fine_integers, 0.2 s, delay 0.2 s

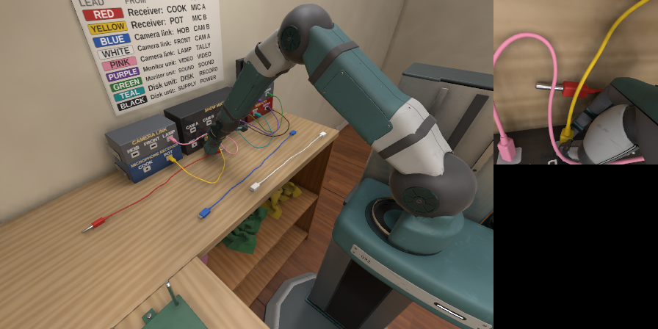R -22 -687 37, -47 -83 -29, 55 -2 -84, 1, tips 14 35 125, 16 57 126, 6 45 63. Base. Camera 479 -41 540, -59 -52 -62, -66 75 0
-2169,-68748,3740,-12285,-21998,18688,103,1381,3525,12456,1623,5711,12609,649,4545,6258,0,0,0

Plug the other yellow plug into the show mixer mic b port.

-2088,-68995,3764,-12251,-21964,18731,1386,1504,2629,12427,1451,6771,12500,650,4399,7110,4,-1,2
